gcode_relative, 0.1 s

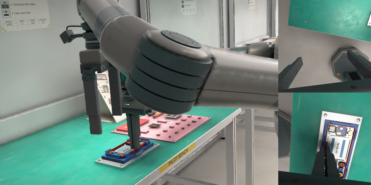R 581 -40 39, 0 0 -100, 94 -34 0, 3. L 529 322 246, 0 0 -100, 0 -100 0, 128. Camera 233 1052 476, 27 -94 -22, -96 -26 -7

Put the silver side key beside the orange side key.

T1 G91 G1 X0.3 Y-1.1 Z2.0 A0.0 B0.0 C0.0 S0.0
